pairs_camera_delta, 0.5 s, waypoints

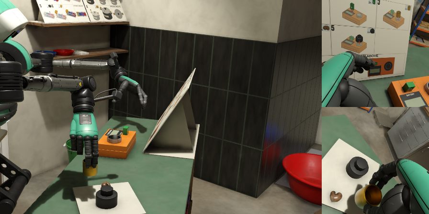R -203 152 1151, -5 96 27, 25 27 -93, 35, tips 15 22 124, 24 71 125, 6 71 125, -10 40 59, -21 40 54. L -132 -21 1648, -14 82 -56, -99 -9 11, 96, tips 15 12 123, 21 -106 124, 4 -106 125, -13 -107 122, -28 -104 102. Base. Camera 572, 6 -96 -27

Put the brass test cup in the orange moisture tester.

R: position x=+15 y=-55 z=+97 rotation rx=+0.8 ry=-14.3 rz=-3.3 grip=-14 thumb thumb_x=+2 thumb_y=+17 thumb_z=-4 index index_x=-1 index_y=-10 index_z=-2 middle middle_x=+0 middle_y=-9 middle_z=-2 ring ring_x=+0 ring_y=+2 ring_z=-3 little little_x=+0 little_y=+1 little_z=-2 | L: position x=+0 y=+0 z=+1 | base forward=+0 left=+0 turn_left=+0.0
